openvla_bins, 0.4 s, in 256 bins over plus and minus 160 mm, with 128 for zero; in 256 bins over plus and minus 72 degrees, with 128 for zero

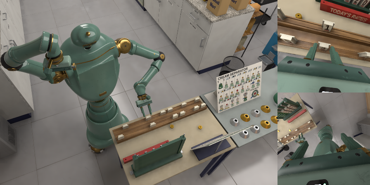R -351 -63 971, 3 65 76, -99 12 -7, 110. L 64 161 1526, 28 95 16, -92 31 -24, 43. Base. Camera 1364, 0 -61 -79

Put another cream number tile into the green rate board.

128 128 128 128 128 128 255 127 139 142 128 128 128 99 128 128 128
